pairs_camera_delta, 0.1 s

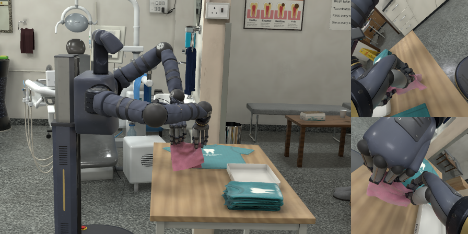R 96 135 2112, -3 98 21, -5 -21 98, 0, tips 16 43 122, 22 55 126, 5 53 125, -13 47 122, -27 49 110. L -10 114 2103, -4 98 21, -5 -21 98, 0, tips 16 -39 124, 22 -52 126, 3 -52 125, -12 -47 122, -28 -49 110. Base. Camera 705, 3 -98 -21

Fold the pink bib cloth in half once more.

R: position x=+1 y=-3 z=+10 rotation rx=+0.0 ry=+0.3 rz=+0.0 thumb thumb_x=+4 thumb_y=+29 thumb_z=-16 index index_x=-3 index_y=-21 index_z=-10 middle middle_x=+0 middle_y=-10 middle_z=-5 ring ring_x=+0 ring_y=+0 ring_z=+0 little little_x=+0 little_y=+1 little_z=+0 | L: position x=+1 y=-3 z=+11 rotation rx=+0.0 ry=+0.5 rz=+0.1 thumb thumb_x=+4 thumb_y=-34 thumb_z=-19 index index_x=-3 index_y=+22 index_z=-10 middle middle_x=+2 middle_y=+10 middle_z=-5 ring ring_x=+0 ring_y=+0 ring_z=+0 little little_x=+0 little_y=+0 little_z=+0
